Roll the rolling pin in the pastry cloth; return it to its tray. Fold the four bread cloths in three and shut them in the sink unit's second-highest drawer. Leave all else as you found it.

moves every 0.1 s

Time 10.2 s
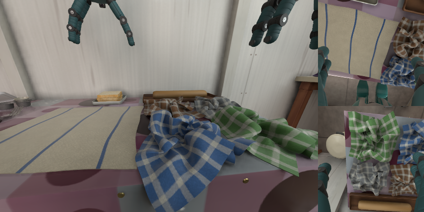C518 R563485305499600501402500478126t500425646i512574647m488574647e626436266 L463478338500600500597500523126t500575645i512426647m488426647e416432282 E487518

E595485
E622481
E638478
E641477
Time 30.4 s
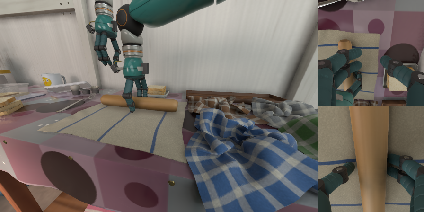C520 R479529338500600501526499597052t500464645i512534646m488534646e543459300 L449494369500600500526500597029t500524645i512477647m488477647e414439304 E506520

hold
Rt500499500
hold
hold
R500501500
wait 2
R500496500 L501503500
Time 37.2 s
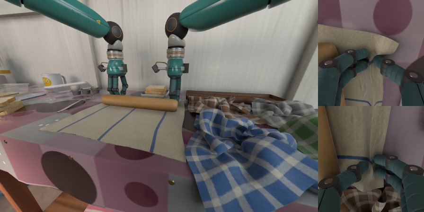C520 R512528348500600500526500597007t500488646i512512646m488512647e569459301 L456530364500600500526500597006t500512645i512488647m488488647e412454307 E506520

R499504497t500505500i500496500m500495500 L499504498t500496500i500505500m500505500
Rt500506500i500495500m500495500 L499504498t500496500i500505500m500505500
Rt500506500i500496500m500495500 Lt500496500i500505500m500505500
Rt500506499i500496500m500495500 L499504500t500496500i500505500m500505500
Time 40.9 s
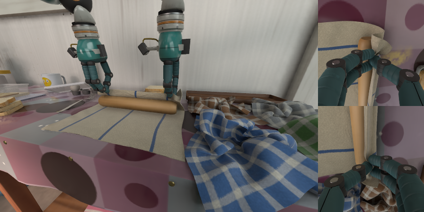C520 R507516328504598518525482595000t500495645i512504646m488505646e575446297 L451517343505598517526482595000t500506644i512497646m488496646e389444290 E506520

R499499489504500499500 L495499491504499499500
R498499487505500498500 L495499488505499499500
R498499487505500498500 L494499487506500499500
R498500486505500498500 L494500487506500499500
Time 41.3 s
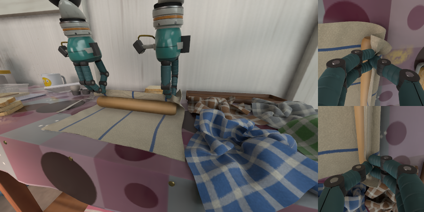C520 R505515324506597525525475593000t500495645i512504646m488505646e574444297 L449517339507597525525474593000t500506644i512497646m488496646e384444286 E506520

R498502486506500498500e494492499 L495502487506500499500
R498503486506500498500 L495504487506500499500
R498504486505500498500 L495505487505499498500
R498506487505501497500 L495506488505499498500
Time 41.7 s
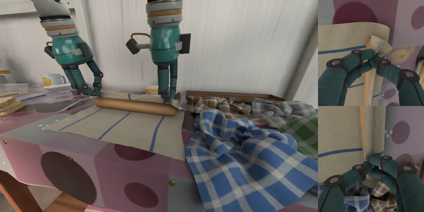C520 R504516319508594532525467591000t500495645i512504646m488505646e571441297 L448518334508594532525467591000t500506644i512497646m488496646e379444280 E506520

R498508488506500498500 L495507489506500499500
R498509489506500498500 L495509490506500499500
R499510490505500498500 L496510491505499499500
R499510492504500498500 L497510492504499499500
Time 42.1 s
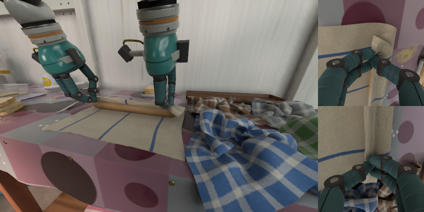C520 R503520314511591541524458587000t500495645i512504646m488505646e567442298 L447521329510591541524458588000t500506644i512497646m488496646e376446276 E506520

R500508494503500499500 L498507495503500499500
R501505496502500499500 L498505497502500499500
R501503498
hold
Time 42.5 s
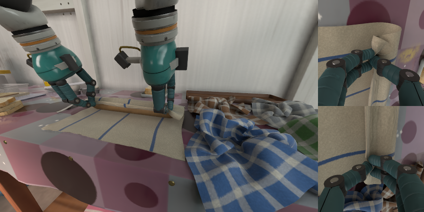C520 R502522312512589544523454586000t500495645i512504646m488505646e564443298 L446523327512589544523455586000t500506644i512497646m488496646e375447275 E506520

hold
R502504499 L499503500i500523486
R501506499t500525483i500482490m500481489 L498505499t500476485i500517490m500518490e501497500
R501506498t500507494i500497497m500496497e497500500 L498506499t500493495i500502497m500503497e500498500
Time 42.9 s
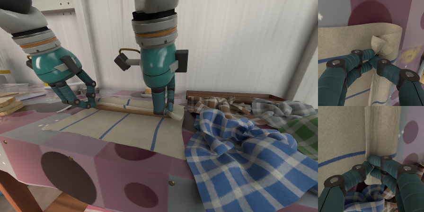C520 R502523312512589544523455586000t500495645i512504646m488505646e564444299 L446524327512589544523455586000t500506644i512497646m488496646e375447275 E506520

R501505498t500491499i500510500m500510500 L499504499t500509500i500488500m500490500
R501504497t500487500i500513501m500513501 L498503498t500513502i500486501m500487501
R500503497t500487501i500514502m500514502 L498502497t500514502i500485501m500487501
R499500497t500493501i500508501m500507501 L499500496t500507501i500493501m500493501
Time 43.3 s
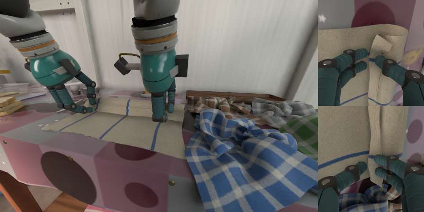C520 R502525311512589544523455586015t500483645i512515646m488515646e563444299 L446526326511589544523455586015t500517645i512485646m488484646e374447274 E506520

R499499497t500498501i500502501 Lm500498500
R500499498t500501500m500499500 L500500498t500499500i500501500m500501500
R500500499t500501500i500499500m500499500 L500500499
hold
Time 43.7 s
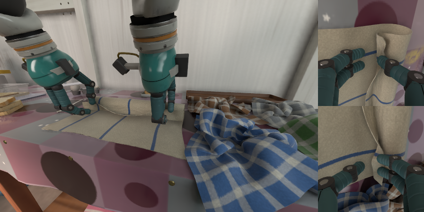C520 R502524310512589544523455586018t500482645i512517647m488517646e563443299 L445526325511589544523455586018t500518645i512483646m488483646e374447274 E506520

hold
R500497500 L500497500
R500494499 L500494500
R499489498 L500489499
R499486498 L499486498
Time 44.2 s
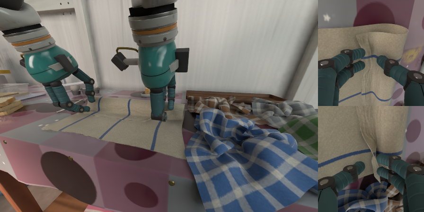C520 R502523309512589544523455586018t500482645i512517646m488517646e563442298 L445524325511589544523455586018t500518645i512483646m488483646e374446273 E506520

R501485499499500500500 L500485500
R503485501497500501500 L501485504
R507485507494500502500 L503484510
R511486511492500502500 L504484515
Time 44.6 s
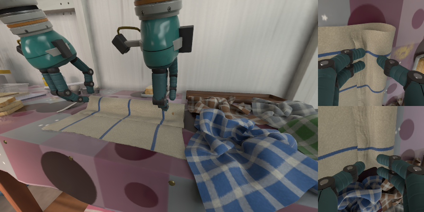C520 R503515310511591540524459588018t500482645i512517646m488517646e568439297 L446516326511589544523455586018t500518645i512483646m488483646e374444272 E506520

R512487513491500503500 L505485517
R512488513491500503500 L505485517
R510490510492500502500 L504488514501500500500
R506493506494500501500 L503492509
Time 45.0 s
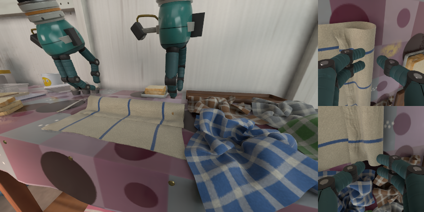C520 R508510315507596527525472593018t500482645i512517646m488517646e577438295 L448510333511589544523455586018t500518645i512483646m488483646e376443275 E506520

R503496503 L501496504
hold
hold
hold
B498501499
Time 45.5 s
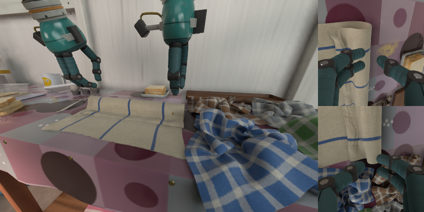C520 R509509315507597525525474593018t500482645i512517646m488517646e578438294 L448509334511589544523454586018t500518645i512483646m488483646e376443275 E506520

B492506497
B483512494
B474518490
B467524487
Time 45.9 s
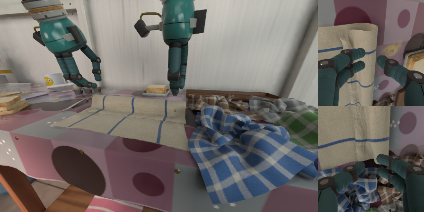C520 R509509315507597525525474593018t500482645i512517646m488517646e578438294 L448509334511589544523454586018t500518645i512483646m488483646e376443275 E506520

B461528484
B456531483
B452534482
B450536481
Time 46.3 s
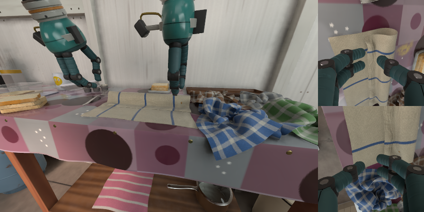C520 R509509315507597525525474593018t500482645i512517646m488517646e578438294 L448509334511589544523454586018t500518645i512483646m488483646e376443275 E506520

B451536480
B452535481
B455532482
B460529484
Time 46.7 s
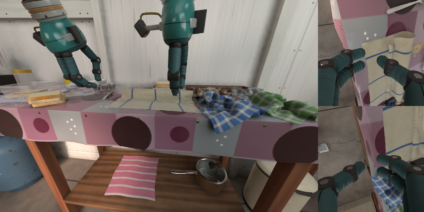C520 R509509315507597525525474593018t500482645i512517646m488517646e577438292 L448509334511589544523454586018t500518645i512483646m488483646e375443274 E506520

L501500501 B465525486
B472520489
B480514492
B489508495
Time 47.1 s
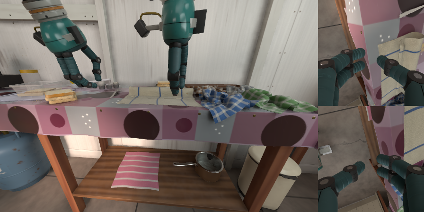C520 R509509315507597525525474593018t500482645i512517646m488517646e579438295 L448509334512589544523454586018t500518645i512483646m488483646e377443276 E506520

hold
hold
hold
hold
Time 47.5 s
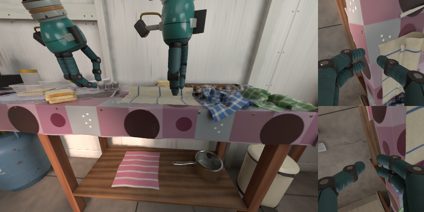C520 R509509315507597525525474593018t500482645i512517646m488517646e578438294 L448509334511589544523454586018t500518645i512483646m488483646e376443275 E506520

hold
Rt500502500i500500501
Rt500511501i500495501m500495501
Rt500532499i500495505m500496507
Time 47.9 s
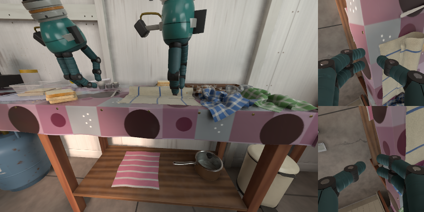C520 R509509315507597525525474593014t500485646i512516647m488516647e578438294 L448509334511589544523454586018t500518645i512483646m488483646e376443275 E506520

Rt500549489i500494508m500494508
Rt500544485m500494506
Rm500495502
Rt500520488i500493500m500494500
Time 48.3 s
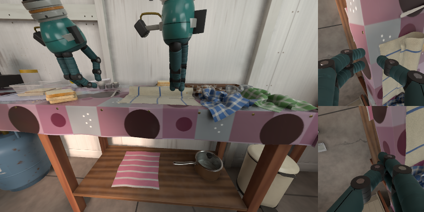C520 R509509315507597525525474593000t500519645i512521657m488520657e578438294 L448509334511589544523454586018t500518645i512483646m488483646e376443275 E506520

Rt500520486i500493499m500494500
Rt500519486i500494500m500495500
Lt500498501i500500501m500500501
Rt500516487m500495500 Lt500489502i500502503m500502503
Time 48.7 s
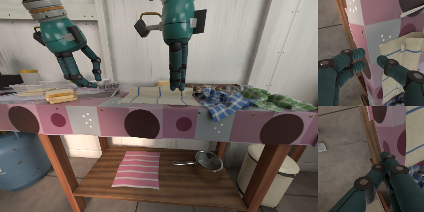C520 R509509315507597525525474593000t500521644i512524658m488524658e578438294 L448509334511589544523454586018t500518645i512483646m488483647e376443275 E506520

Rt500517486i500489499 Lt500468498i500504507m500504507
Rt500518485i500488499m500491499 Lt500452489i500507507m500507507
Ri500488498 Lt500454483i500507505
Rt500519484m500491499 Li500506502
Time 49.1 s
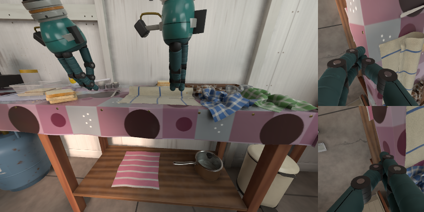C520 R509509315507597525525474593000t500520644i512522658m488523658e578438294 L448509334511589544523454586000t500483645i512481656m488481656e376443275 E506520

Rt500518484i500490499 Lt500476484i500507500m500507500
Ri500490499m500492499 Lt500483489i500507499m500507500
Rt500519483 Lt500485489i500506500
R500500500500499500500t500519483m500493499 Lt500487490m500508500
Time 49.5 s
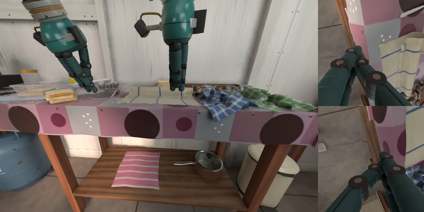C520 R509509315507597525525474593000t500519644i512522658m488522658e578438294 L448509334511589544523454586000t500478643i512476657m488476657e376443275 E506520

R502499502500496499500t500520481 L501500501
R504499504499492498500t500518483m500494499 L503499503501500500500t500486489i500511499m500507499
R505498506499487498500t500516485i500491499 L504499504501499501500t500484487i500512499m500510499
R506498506499484497500t500517483m500495500 L504499505501499501500i500512498
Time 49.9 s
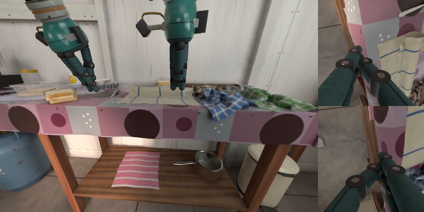C520 R510508317506597525513474596000t500518643i512521658m488521658e580439294 L449509335511589545523454586000t500481644i512477658m488477658e377443277 E506520

R507497507498483497500t500520482i500492499 L505499506502499501500t500483486m500508499
R507497508498482497500t500518483 L505499506i500510499m500511499
R507497507499482496500t500516485i500493499m500496500 L505499506502499500500t500484486i500506499m500511499
R507497507499482496500t500516484m500497500 L505498506502499501500t500483485
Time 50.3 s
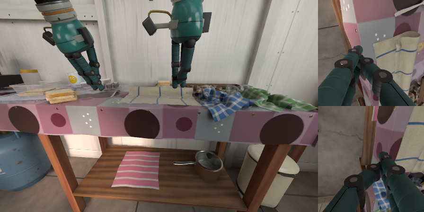C520 R513507320504597524489477597000t500518642i512521658m488522658e584439293 L451508338509588547522452585000t500481644i512478658m488478658e380443280 E506520

R507497507499483497500m500496500 L505498505t500483484i500508499
R508498508498483497500t500516484 L505498505501499501500t500479481i500510499
R508498508498482496500t500516484e506498497 L505499506502499500500t500480481i500508499
R507498507499482496500 L505499506502499500500i500507499m500509499
